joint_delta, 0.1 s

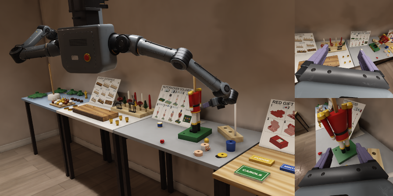R joints -4 78 -45 50 7 81 -127, 337 -632 1037, 52 75 -41, 82 -57 0, 74. L joints 112 115 -79 121 -61 34 -101, 385 452 1428, 69 -55 -48, -62 -78 0, 94. Torso joints 610. Base. Camera -1369 -1187 1532, 84 49 -23, 49 -87 -7

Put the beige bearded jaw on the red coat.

R370472607501537468516500 B500500500
